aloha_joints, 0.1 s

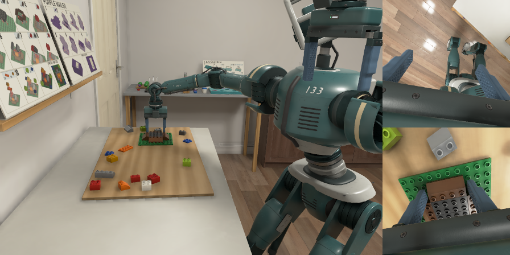R joints 83 93 -98 62 -83 77 80, 294 -710 843, 0 -1 -100, -93 37 0, 70. L joints 157 52 -113 98 135 -115 48, 325 273 1236, 0 0 -100, 0 -100 0, 110. Torso joints 344. Base. Camera 826 656 1310, -45 -84 -29, -89 46 3
[2.733, 0.908, -1.966, 1.719, 2.348, -2.011, 0.846, 1.00, 1.447, 1.620, -1.705, 1.088, -1.450, 1.343, 1.403, 0.64, 0.344, 0.000, 0.000, 0.000]

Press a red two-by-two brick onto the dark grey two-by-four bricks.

[2.733, 0.909, -1.966, 1.719, 2.347, -2.011, 0.846, 1.00, 1.469, 1.633, -1.659, 1.102, -1.485, 1.402, 1.410, 0.64, 0.344, 0.000, 0.000, 0.000]
